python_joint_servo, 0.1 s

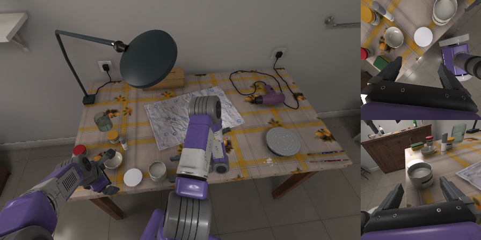R joints 73 53 -28 121 76 87 -18, 181 -383 52, 86 37 -34, 39 -92 0, 94. L joints -52 52 -11 99 5 33 105, 362 -200 173, 3 -24 -97, -90 42 -13, 94. Torso joints 215. Camera 0 -68 897, 25 -56 -79, -91 -41 0
right.servo_j([1.271, 0.933, -0.481, 2.121, 1.324, 1.514, -0.312])
right.gripper.move(0.094)
left.servo_j([-0.907, 0.905, -0.185, 1.722, 0.090, 0.577, 1.829])
left.gripper.move(0.094)
torso.move(0.215)

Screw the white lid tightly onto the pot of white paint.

right.servo_j([1.271, 0.930, -0.483, 2.123, 1.324, 1.512, -0.312])
left.servo_j([-0.983, 1.109, -0.202, 1.527, 0.059, 0.665, 1.860])
